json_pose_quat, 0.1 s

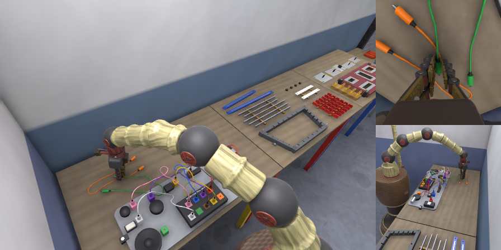R 658 449 842, 4 8 -100, -93 37 0, 13. Base. Camera 31 411 1755, 64 -31 -70, -38 -92 6
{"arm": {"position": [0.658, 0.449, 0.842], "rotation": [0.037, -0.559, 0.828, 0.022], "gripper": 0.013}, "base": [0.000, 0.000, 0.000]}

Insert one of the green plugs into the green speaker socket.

{"arm": {"position": [0.656, 0.449, 0.869], "rotation": [0.037, -0.575, 0.817, 0.018], "gripper": 0.012}}
